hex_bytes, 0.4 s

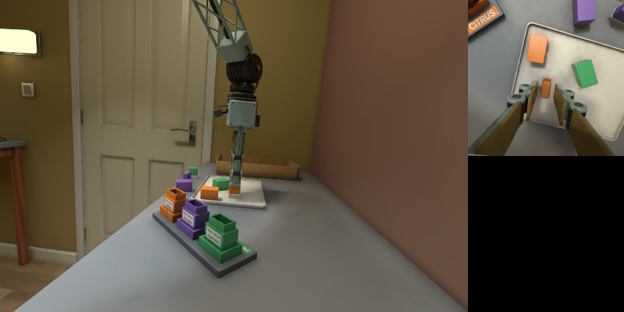R 18 177 703, 0 100 0, -7 0 100, 34. Base. Camera 252, 1 15 99, 100 -8 0

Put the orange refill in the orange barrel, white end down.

7FE80086C800800800F3B800800800
